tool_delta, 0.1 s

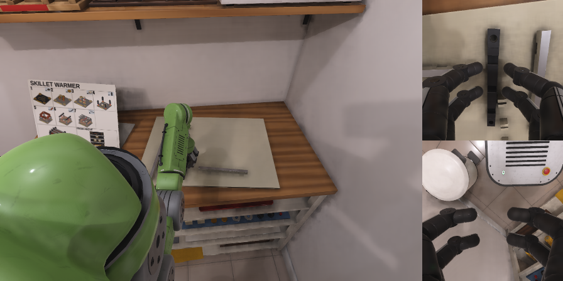R 238 833 -91, 1 100 0, -78 0 63, 34, tips 19 -25 130, 18 25 131, -18 25 131, -18 -25 130. L -110 670 524, 0 100 0, -99 0 16, 26, tips 18 21 147, 18 -21 147, -18 -21 146, -18 21 147. Base. Head 39 46. Camera 1600, 0 72 70, 100 0 0

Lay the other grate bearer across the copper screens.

R500500500t500500500i500500500m500500500r500500500 L491500519500500500499t500500500i500501500m500501500r500500500 B500500500 E499500
